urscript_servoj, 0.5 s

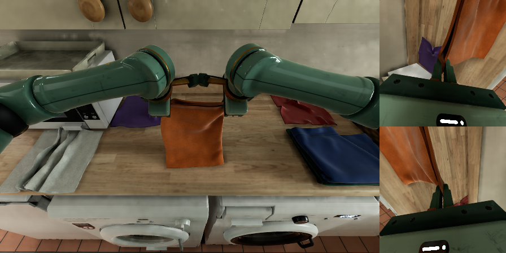R joints 86 33 -77 115 91 -114 24, 512 -111 1161, 58 0 -82, 82 1 58, 5. L joints 86 26 -77 112 91 -119 30, 509 74 1162, 59 0 -81, -81 -1 -59, 7. Torso joints 427. Base. Head 0 46. Camera 120 0 1466, 70 0 -72, 0 -100 0
servoj([1.5044, 0.5738, -1.3481, 2.0012, 1.5843, -1.9905, 0.4157]) # right
rq_move(244) # right
servoj([1.5006, 0.4535, -1.3504, 1.9598, 1.5888, -2.0732, 0.5255]) # left
rq_move(240) # left
set_torso([0.427])
set_base([0.000, 0.000, 0.0000])
set_head([0.0014, 0.7993])

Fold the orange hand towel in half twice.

servoj([1.6309, 0.5393, -1.3139, 1.8827, 1.7888, -2.0460, 0.3741]) # right
rq_move(254) # right
servoj([1.6222, 0.4251, -1.3037, 1.8420, 1.7887, -2.1095, 0.4611]) # left
rq_move(238) # left
set_base([0.000, 0.000, 0.0001])
